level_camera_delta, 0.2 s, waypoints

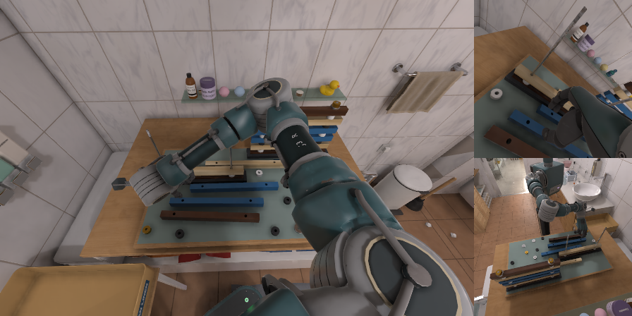R -191 537 321, 5 100 2, 2 -2 100, 40, tips 15 19 124, 23 74 125, 7 74 125, -10 41 66, -21 39 59. Base. Head -32 50. Camera 1520, 0 76 65, 100 0 0

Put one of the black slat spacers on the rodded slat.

R495517446500503520501t500501500i500500500m500499500r500500499l500500500 B500499500 E502500
